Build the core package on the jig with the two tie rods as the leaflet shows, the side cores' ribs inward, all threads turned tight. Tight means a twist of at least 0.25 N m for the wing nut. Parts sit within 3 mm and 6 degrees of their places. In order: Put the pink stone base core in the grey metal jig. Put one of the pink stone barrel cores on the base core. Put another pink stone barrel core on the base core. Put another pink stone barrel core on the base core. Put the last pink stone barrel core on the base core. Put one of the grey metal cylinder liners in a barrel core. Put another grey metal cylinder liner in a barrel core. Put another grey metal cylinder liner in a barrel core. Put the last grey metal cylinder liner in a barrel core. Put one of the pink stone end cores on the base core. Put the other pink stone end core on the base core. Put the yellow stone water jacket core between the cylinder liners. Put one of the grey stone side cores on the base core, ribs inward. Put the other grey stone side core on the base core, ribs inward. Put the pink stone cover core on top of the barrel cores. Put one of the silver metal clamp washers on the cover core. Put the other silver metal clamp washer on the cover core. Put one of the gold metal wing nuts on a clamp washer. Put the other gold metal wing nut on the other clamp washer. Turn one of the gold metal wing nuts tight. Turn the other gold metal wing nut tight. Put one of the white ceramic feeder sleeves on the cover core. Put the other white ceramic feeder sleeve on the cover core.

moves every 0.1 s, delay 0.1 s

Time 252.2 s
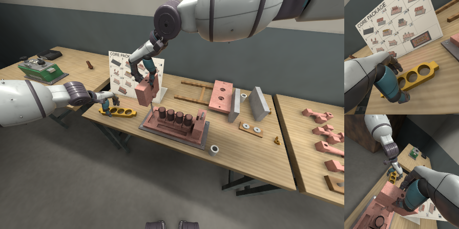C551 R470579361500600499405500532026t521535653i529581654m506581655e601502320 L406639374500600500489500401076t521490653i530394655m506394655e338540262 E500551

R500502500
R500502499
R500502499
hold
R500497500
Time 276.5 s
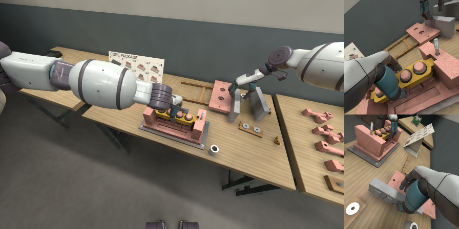C551 R603622383513599495407514535043t521526653i530589654m506590654e656534278 L505625350501600500466500406055t521479653i530403655m506403655e384537317 E500551

R500518500t500505500i500496500m500495500
R500512500i500496500 Lt500500499i500499500m500499500
R500505500t500504500i500496500m500495500 L499497500t500501500i500498500m500498500
Rt500504500i500496500m500495500 L500494500t500506500i500494500m500494500
Ri500496500m500495500 L500487500t500508500i500494500
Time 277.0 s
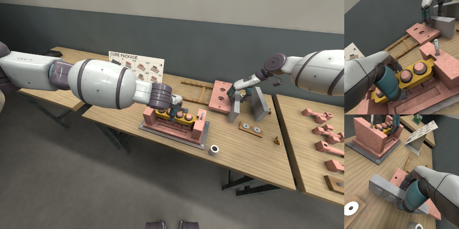C551 R603628383513599495407514535033t521531653i530585654m506584655e656538279 L505624350501600500466500406060t521481653i530401655m506400654e384537317 E500551

Rt500504500i500496500m499500500 L498481500t500505500i500497500m500497500
Rt500499500i500495500 L488471502m499500500
Rt500505499i500497499m500497499 L475464505500501500500i499501500m500501500e473475480
Rt501516496i500490497m501492498 L458463509499502500500t500499500m500501500e460474468
Rt502527492i500485495m501489497 L446467511499502500500e453478459
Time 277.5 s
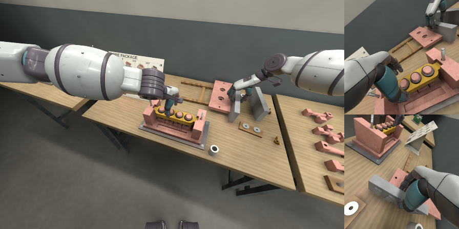C551 R603628383513599495407514535028t521533653i530581655m506582655e655538279 L498611352501600500464500407070t521487653i530397655m506397655e378530312 E500551

Rt503528491i500483494m500490496 L441470512500502500500e450486453
Rt503528491i499482494m500489496e500497500 L441470512500503500500e455489450
Rt503527491 L441471512e459491451
Re499495501 L440472512499502500500e464494451
L440474512500502500500e469498453
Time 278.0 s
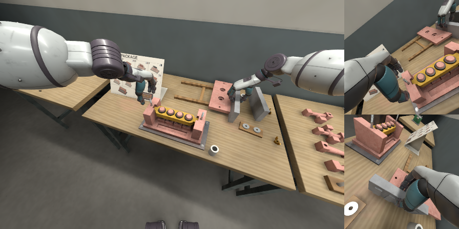C551 R603629383513599495407514535025t521536653i529581654m506581655e656537280 L467595358501600500461500408069t521487653i529397655m506397655e354522288 E500551

L440474512500503500500e473500455
L440472512
L440473512500502501500
L439474512500502501500
L440473513500503500500e487502469
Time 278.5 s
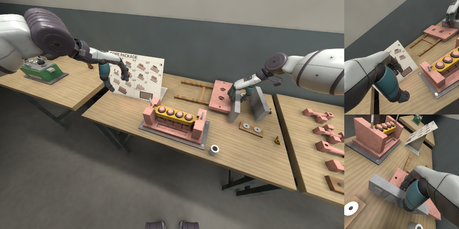C551 R603628383513599495407514535025t521536653i529581654m506581655e656536279 L435580364500600500456500410069t521487653i529397655m506397655e340522264 E500551

L440473512
L440473512499502501500
L440475512499502501500
L442474512500502501500e496500487
L448477510500502501500e497498490
